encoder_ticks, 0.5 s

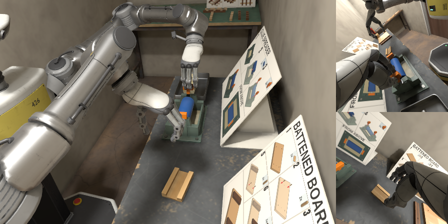R joints 102 43 -59 100 -105 96 -107, 559 12 183, 0 0 -100, 100 8 0, 61, tips 12 12 134, 25 89 136, 6 89 136, -11 90 131. L joints 86 93 -71 102 144 -72 -59, 544 357 124, 1 -12 -99, -9 99 -12, 8, tips 16 -37 134, 25 -62 135, 7 -61 136, -11 -55 131. Torso joints 530. Camera 774 -473 611, -30 76 -58, 95 30 -9
3203,2534,1378,3190,849,3143,828,61,12,12,134,25,89,136,6,89,136,-11,90,131,3029,3106,1236,3213,3691,1230,1374,8,16,-37,134,25,-62,135,7,-61,136,-11,-55,131,530

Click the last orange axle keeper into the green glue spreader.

3203,2534,1378,3190,849,3143,828,61,12,11,134,25,89,136,6,89,136,-11,90,131,3023,3107,1237,3223,3683,1238,1358,0,19,-63,124,23,-48,129,6,-49,131,-11,-56,131,530
